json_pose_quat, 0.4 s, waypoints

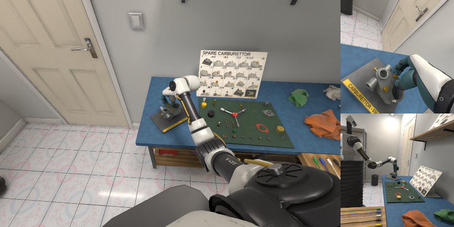R 587 -278 106, 5 1 -100, 89 45 5, 15, tips 15 31 125, 23 62 126, 7 62 125, -10 40 66, -21 39 59. Base. Head -26 49. Camera 68 -38 694, 58 -28 -76, -43 -90 0
{"arm": {"position": [0.587, -0.278, 0.106], "rotation": [0.017, 0.526, 0.850, 0.017], "gripper": 0.015, "thumb": [0.015, 0.031, 0.125], "index": [0.023, 0.062, 0.126], "middle": [0.007, 0.062, 0.125], "ring": [-0.010, 0.040, 0.066], "little": [-0.021, 0.039, 0.059]}, "base": [0.000, 0.000, 0.000], "head": [-0.448, 0.851]}

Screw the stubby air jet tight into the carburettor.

{"arm": {"position": [0.588, -0.280, 0.106], "rotation": [0.006, 0.195, 0.980, 0.026], "gripper": 0.000, "thumb": [0.015, 0.036, 0.125], "index": [0.023, 0.054, 0.126], "middle": [0.007, 0.055, 0.125], "little": [-0.021, 0.039, 0.060]}, "head": [-0.446, 0.851]}
